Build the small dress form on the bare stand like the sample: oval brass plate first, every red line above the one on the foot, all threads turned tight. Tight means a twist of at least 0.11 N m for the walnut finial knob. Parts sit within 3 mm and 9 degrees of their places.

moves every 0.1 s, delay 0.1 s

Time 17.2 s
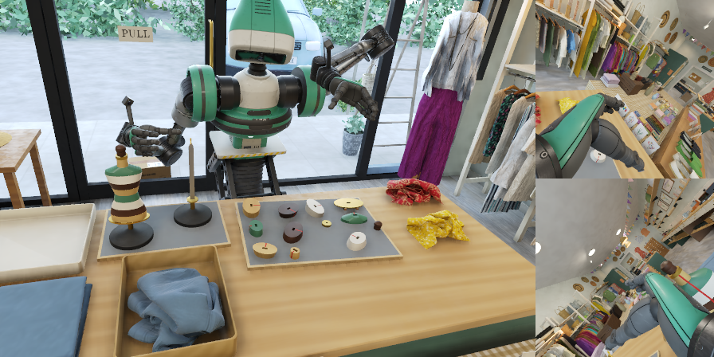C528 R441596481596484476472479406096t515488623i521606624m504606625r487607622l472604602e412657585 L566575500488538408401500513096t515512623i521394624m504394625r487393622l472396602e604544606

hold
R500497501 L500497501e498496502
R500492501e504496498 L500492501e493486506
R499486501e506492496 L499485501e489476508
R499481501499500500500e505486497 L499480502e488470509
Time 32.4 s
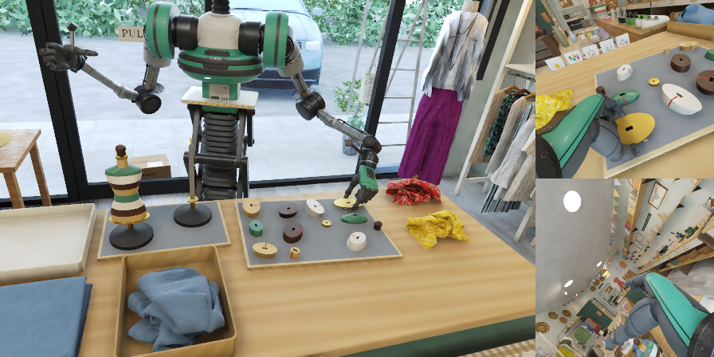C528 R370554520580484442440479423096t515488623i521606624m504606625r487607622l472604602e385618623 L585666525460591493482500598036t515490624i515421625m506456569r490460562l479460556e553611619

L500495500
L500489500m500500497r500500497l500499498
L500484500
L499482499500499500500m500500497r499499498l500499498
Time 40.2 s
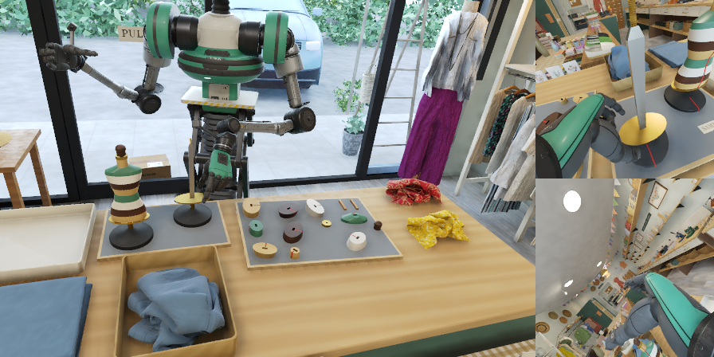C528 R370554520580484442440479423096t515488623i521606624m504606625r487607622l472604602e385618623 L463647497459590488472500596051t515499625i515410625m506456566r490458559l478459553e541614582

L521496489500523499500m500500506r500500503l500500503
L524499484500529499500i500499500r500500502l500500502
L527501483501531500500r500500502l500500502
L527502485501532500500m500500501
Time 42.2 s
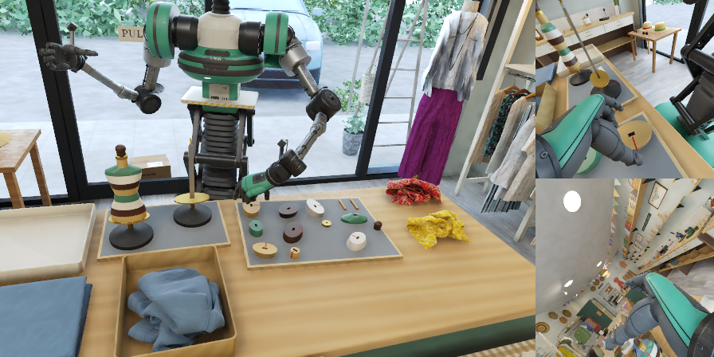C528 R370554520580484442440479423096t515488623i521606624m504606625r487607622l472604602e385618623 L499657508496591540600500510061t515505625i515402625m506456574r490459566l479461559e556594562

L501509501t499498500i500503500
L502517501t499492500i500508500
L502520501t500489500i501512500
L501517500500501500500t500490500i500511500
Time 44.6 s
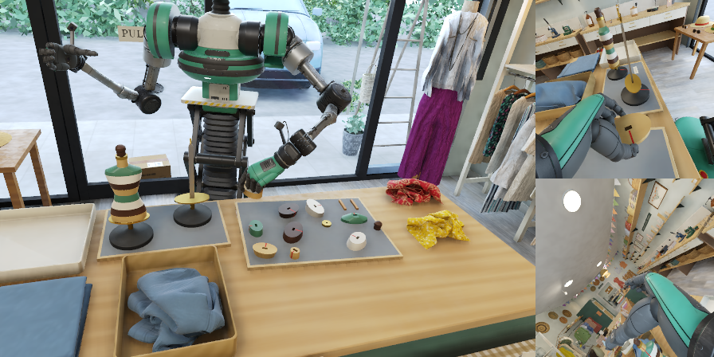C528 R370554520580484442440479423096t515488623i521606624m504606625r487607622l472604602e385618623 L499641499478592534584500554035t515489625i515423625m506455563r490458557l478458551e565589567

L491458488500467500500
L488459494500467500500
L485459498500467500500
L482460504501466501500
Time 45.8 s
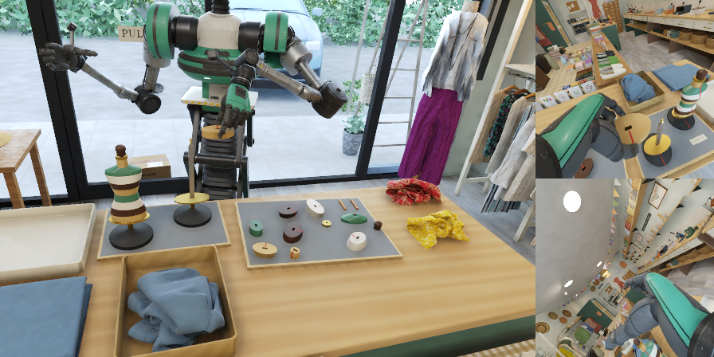C528 R370554520580484442440479423096t515488623i521606624m504606625r487607622l472604602e385618623 L472597500461591488473501596035t515489625i515423625m506455563r490458557l478458551e560587559

hold
hold
hold
L493500498
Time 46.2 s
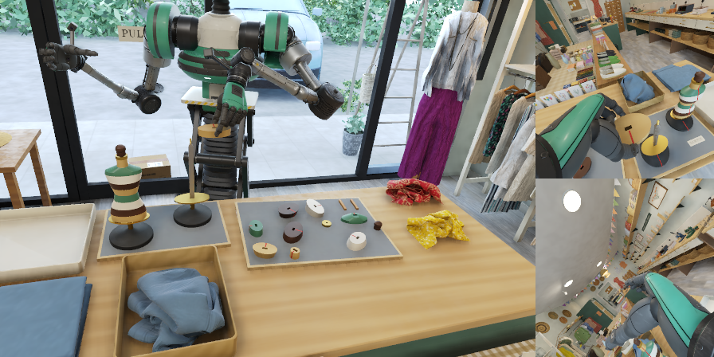C528 R370554520580484442440479423096t515488623i521606624m504606625r487607622l472604602e385618623 L471596500461591488472500596035t515489625i515423625m506455563r490458557l478458551e557588557

L484500495
L475501492
L470501491e473500483
L472501492
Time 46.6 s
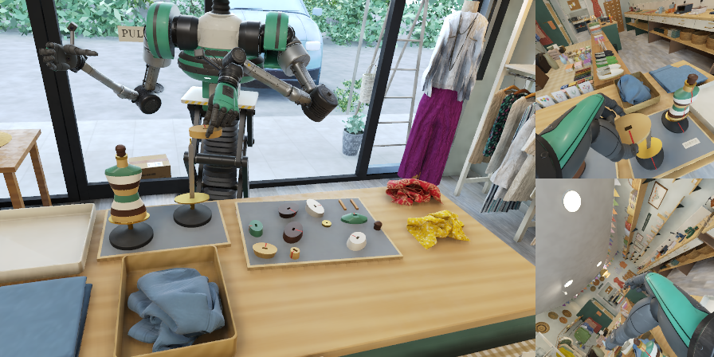C528 R370554520580484442440479423096t515488623i521606624m504606625r487607622l472604602e385618623 L463597497461591489472500596035t515489625i515423625m506455563r490458557l478458551e551589553

L477501494
L486503496
L494506499
L499507500
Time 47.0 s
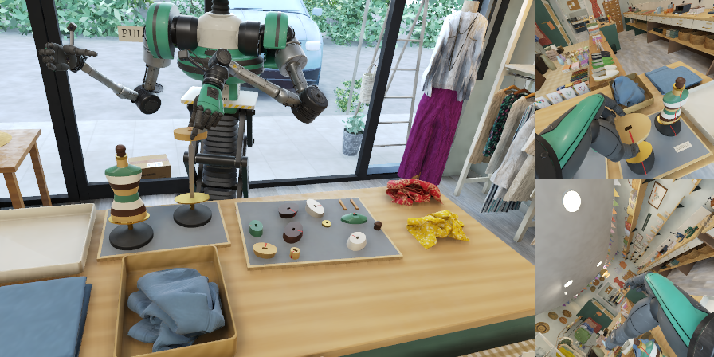C528 R370554520580484442440479423096t515488623i521606624m504606625r487607622l472604602e385618623 L455598495461591489472500596035t515489625i515423625m506455563r490458557l478458551e542589548

L500506500
hold
hold
hold
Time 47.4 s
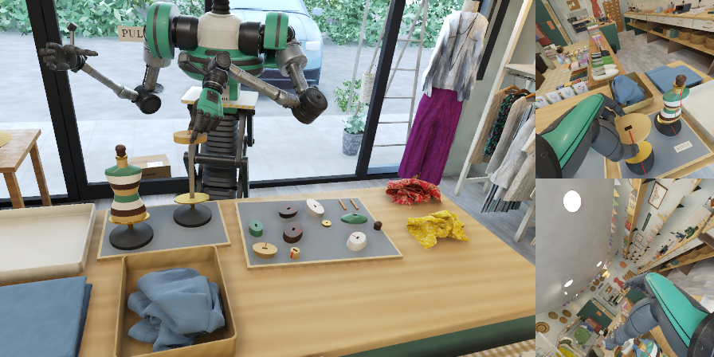C528 R370554520580484442440479423096t515488623i521606624m504606625r487607622l472604602e385618623 L455600495461591489472500596035t515489625i515423625m506455563r490458557l478458551e542590549

L501507500
L501514500
L501519500
L500523500
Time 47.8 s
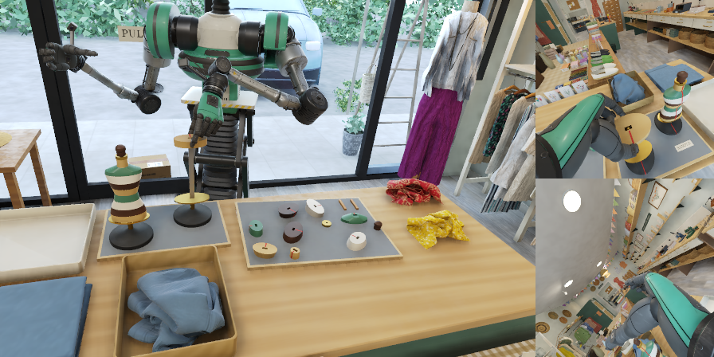C528 R370554520580484442440479423096t515488623i521606624m504606625r487607622l472604602e385618623 L455604495461591489473500596035t515489625i515423625m506455563r490458557l478458551e543591550

L500532500e505508510
L500542500e506509512
L500549500e505512514
L501553500e503514515
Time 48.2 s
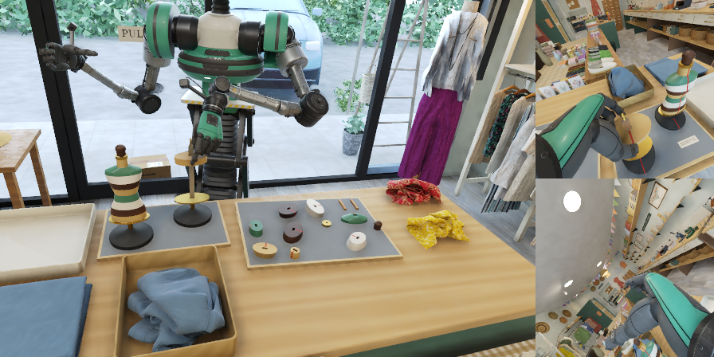C528 R370554520580484442440479423096t515488623i521606624m504606625r487607622l472604602e385618623 L455620495461591489473500596035t515489625i515423625m506455563r490458557l478458551e544594554

L501552500e501513514
L500548500e499511512
L500539500
L500528500
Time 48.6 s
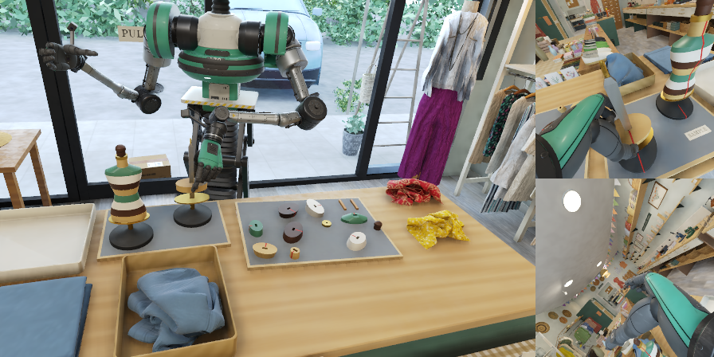C528 R370554520580484442440479423096t515488623i521606624m504606625r487607622l472604602e385618623 L455642495461591489473500596035t515489625i515423625m506455563r490458557l478458551e545600560

L500518500
L501511500
L500505500
hold
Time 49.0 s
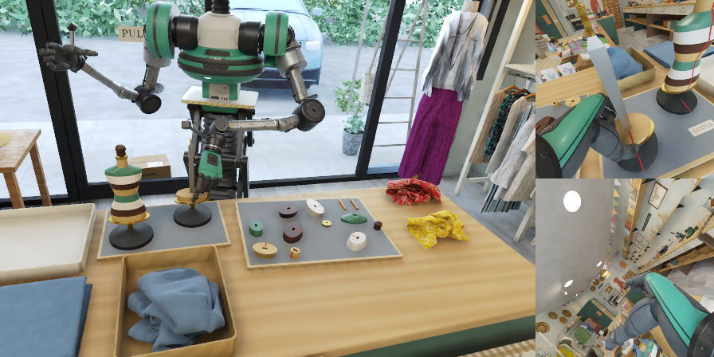C528 R370554520580484442440479423096t515488623i521606624m504606625r487607622l472604602e385618623 L455648495460591488473500596035t515489625i515423625m506455563r490458557l478458551e544602563

hold
hold
L500500499500500500500
hold
hold
hold
L500500500
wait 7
L500501500500500501500t500485498i501514498r500499499
L502502500t500494500i501505500
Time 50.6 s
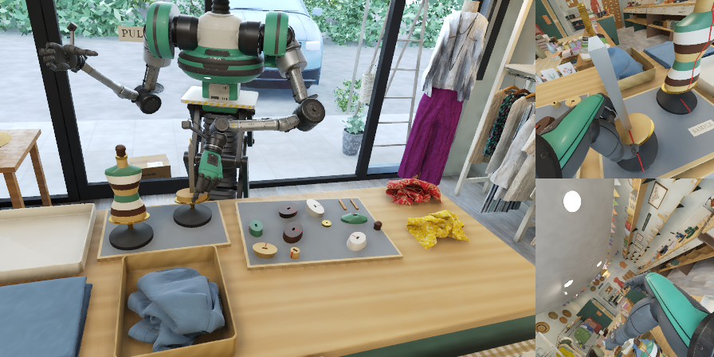C528 R370554520580484442440479423096t515488623i521606624m504606625r487607622l472604602e385618623 L455648495460591488473500596035t515489625i515423625m506455563r490458557l478458551e544602563

L508498502t500501500i500499500r500501500
L515493504t500501500i500499500r500501500
L521487506t500502500i500498500
L525484506500501500500t500502500i500498500
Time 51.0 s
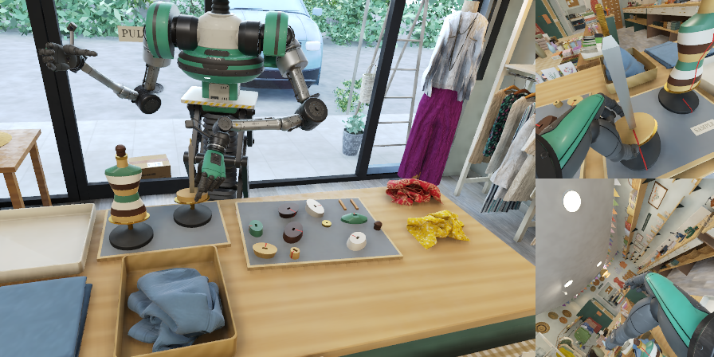C528 R370554520580484442440479423096t515488623i521606624m504606625r487607622l472604602e385618623 L458647496459591488473500596037t515491625i515421625m506455563r490458556l478458551e547602564

L526485501500508498500t500506500i500492500m500501504r500500503l500501501
L525489495501516494500t500510500i500487500m500502507r500501504l501502505
L528492485501523491500t500512500i500485500m500502508l500501504
L532495479501528489500t500507500m500500506r500501506l500501503e524465490
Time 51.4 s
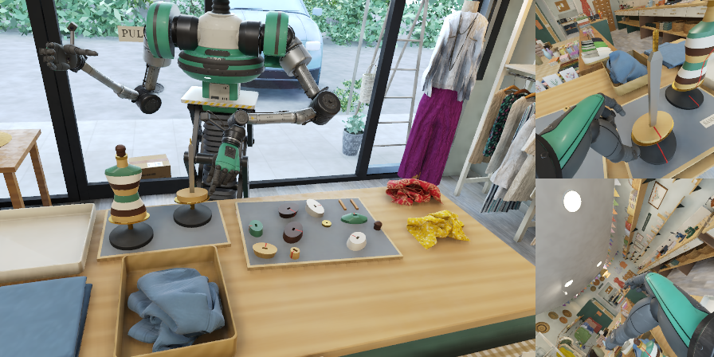C528 R370554520580484442440479423096t515488623i521606624m504606625r487607622l472604602e385618623 L469641497462592493484501599047t515496625i515413626m506456566r490459559l478459553e558595566

L535497475499531489500m500499505l500500502
L536499475498531489500r500500504
L535500477496531489500r500500502l500500502
L534501479495531489500
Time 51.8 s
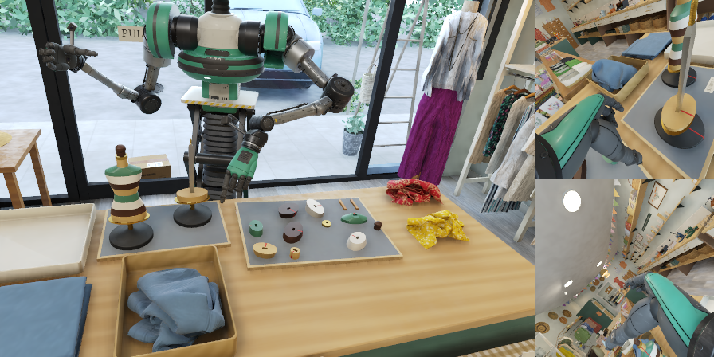C528 R370554520580484442440479423096t515488623i521606624m504606625r487607622l472604602e385618623 L484641487478597506528500596059t515504625i515404626m506456574r490460564l478460556e566581562

L533503481493531490500r500500501l500500502
L532505484492532491500
L532506488492532491500
L531506492491532492500
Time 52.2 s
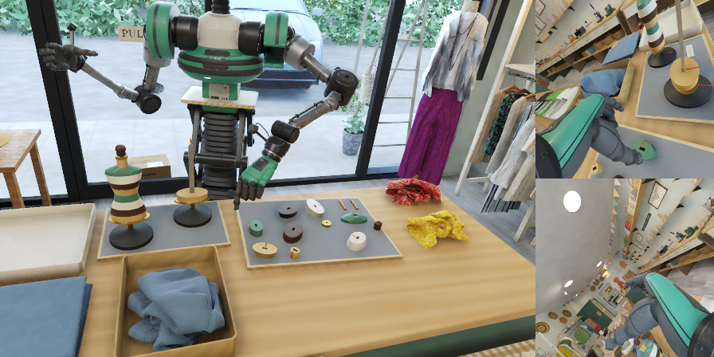C528 R370554520580484442440479423096t515488623i521606624m504606625r487607622l472604602e385618623 L499642479496600503568501573059t515504625i515404626m506456574r490460566l478460559e568575560

L530507495490532493500l501501501
L530509498489532495500
L530510501488532496500
L530511504488531497500
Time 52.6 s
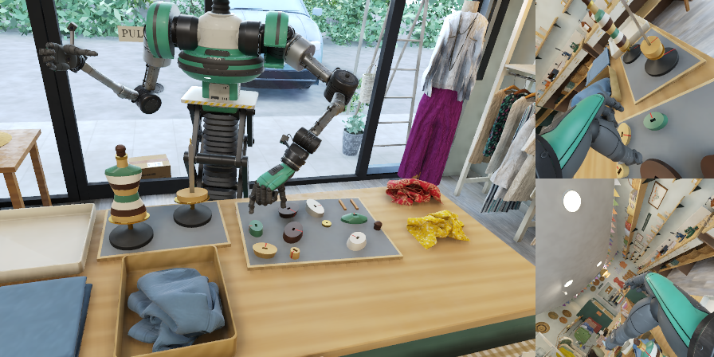C528 R370554520580484442440479423096t515488623i521606624m504606625r487607622l472604602e385618623 L513645476504599489594500534059t515504625i515404626m506456574r490460566l479461560e568576560

L529513506488531498500
L528514508488530500500
L525515509490526501500
L521515507492522501500
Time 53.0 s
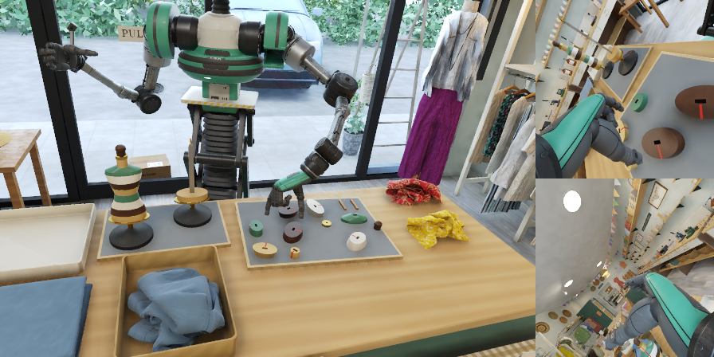C528 R370554520580484442440479423096t515488623i521606624m504606625r487607622l472604602e385618623 L525650478496596471599501489059t515504625i515404626m506456574r490460566l479461560e569579563

L515514504495514501500
L510511502497507500500
L505506501499503499500
L502502500
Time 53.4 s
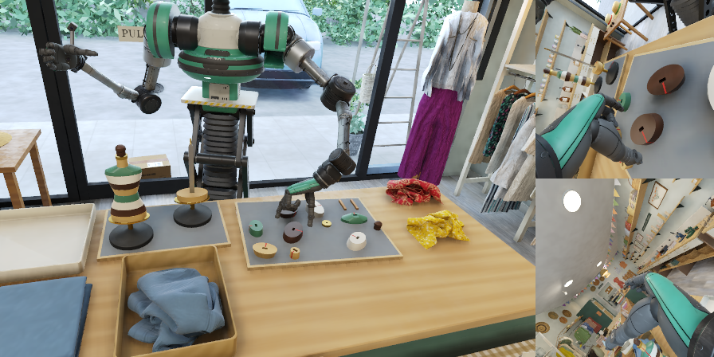C528 R370554520580484442440479423096t515488623i521606624m504606625r487607622l472604602e385618623 L532656480487593465594500467059t515504625i515404626m506456574r490460566l479461560e567582563

hold
L500499500500500500500
L499501500t500498500i500502500
L499509500t500493500i500508500e497500497
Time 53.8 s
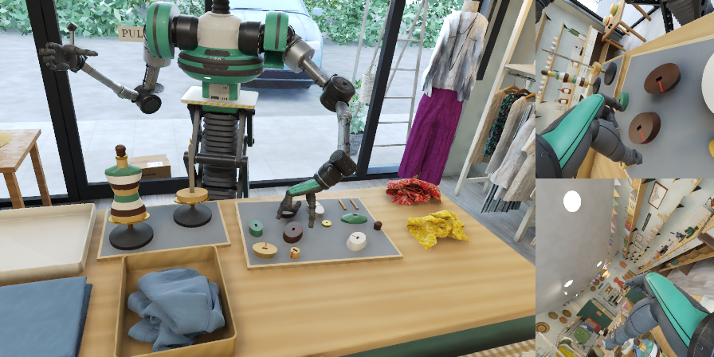C528 R370554520580484442440479423096t515488623i521606624m504606625r487607622l472604602e385618623 L533657480488593465594500466059t515503625i515404626m506456574r490460566l479461560e566582562

L499517500t500489500i500511500
L500518500t500489500i500511500
L500517501t500490500i500511500
L500510500t500490500i500511500
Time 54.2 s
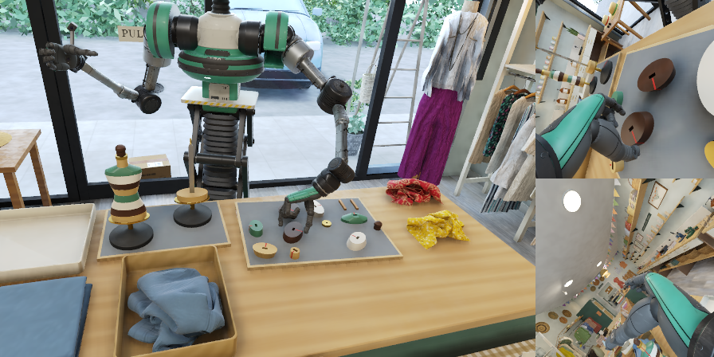C528 R370554520580484442440479423096t515488623i521606624m504606625r487607622l472604602e385618623 L532663480487593465594500466041t515492625i515416626m506456574r490460566l479461560e564584561

Lt500491500i500512500
Lt500501500i500502500
Lt500494499i501508499m500500498r500500498l500500498
Lt501486498i502514497m500500497r500500497
Lt501483498i502516497m500500497l501500497
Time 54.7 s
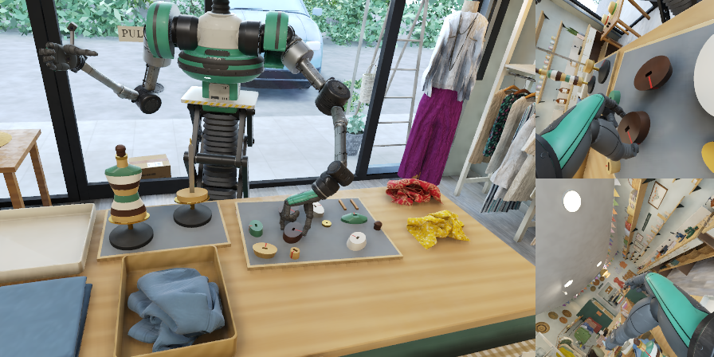C528 R370554520580484442440479423096t515488623i521606624m504606625r487607622l472604602e385618623 L532665480488593465594500466035t515489625i515423626m506456574r490460566l479461559e562585560

Lt501480497i502518496m500500497r500500497
Lm500500497r500500497l501499497
Lm500500497r500500497
Lt501482498m500500497r500500497l500500498
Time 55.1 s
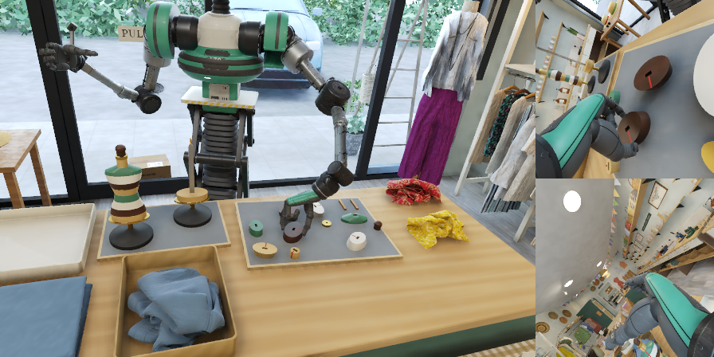C528 R370554520580484442440479423096t515488623i521606624m504606625r487607622l472604602e385618623 L532665480488593465594500466033t515487624i515424625m506456569r490460561l479460555e562585560

L500498500m500500497r500500497l500500498
L500490500
L499481501t501481497m500500497r500499498l500499498
L492479507500494500500
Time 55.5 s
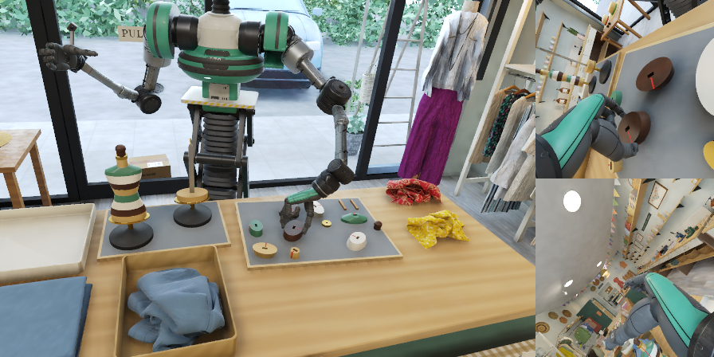C528 R370554520580484442440479423096t515488623i521606624m504606625r487607622l472604602e385618623 L532662480488593465594500466033t515488624i515424625m506456566r491460558l479460553e563584561

L483482516500487500500
L471489528500479500500m500499499r499499499l500499499
L462496536500473500500
L462499535500474501500
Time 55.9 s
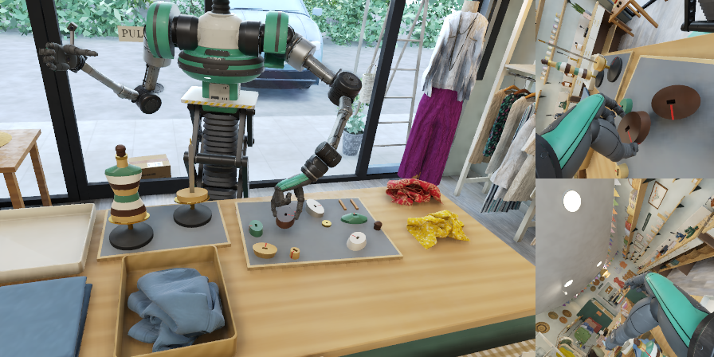C528 R370554520580484442440479423096t515488623i521606624m504606625r487607622l472604602e385618623 L524656488498593463599498490033t515488624i515424625m506456563r490459557l479459552e574580570

L468499528500479502500r500499499
L472500524500482501500
L473501524500482501500
L472502524500482501500e498518514
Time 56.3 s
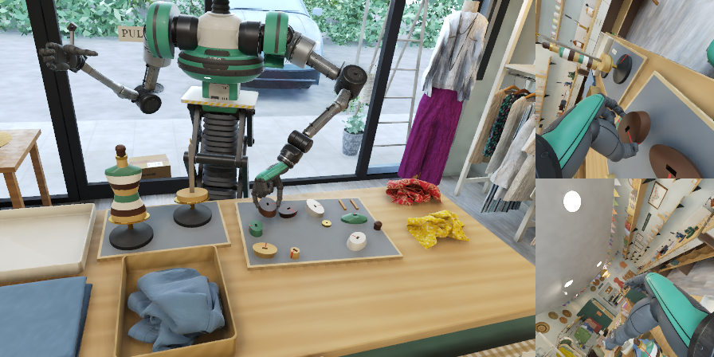C528 R370554520580484442440479423096t515488623i521606624m504606625r487607622l472604602e385618623 L510657501509593464598499521033t515488624i515424625m506455563r490458556l478459551e579575578

L473504523500481501500e492530518
L483511516500486501500e491526513
L493517505499493500500e492517505
L499519500
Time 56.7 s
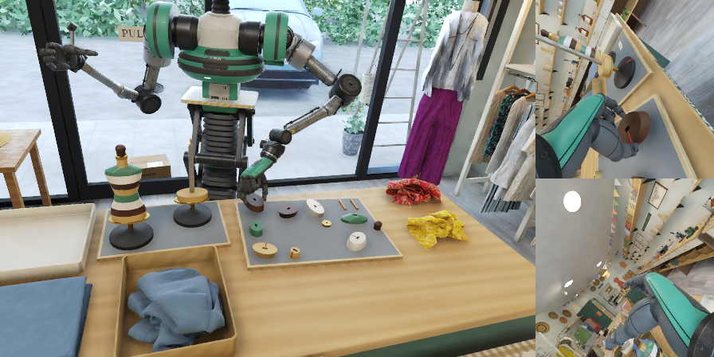C528 R370554520580484442440479423096t515488623i521606624m504606625r487607622l472604602e385618623 L501660509515593466591500542033t515488624i515424625m506455563r490458556l478459551e577584584

L500514499
L501508500
hold
Lt502481498r500499500
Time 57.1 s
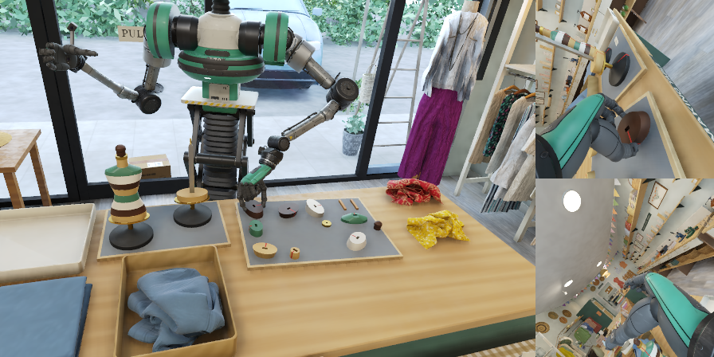C528 R370554520580484442440479423096t515488623i521606624m504606625r487607622l472604602e385618623 L501665509516593466590500543033t515487624i515424625m506455563r490458556l478459551e575588584

hold
Lt502484498i501515497
L501500499501500500500t501493499i500506499
L501500499502500501500t500501500i500499500r500501500
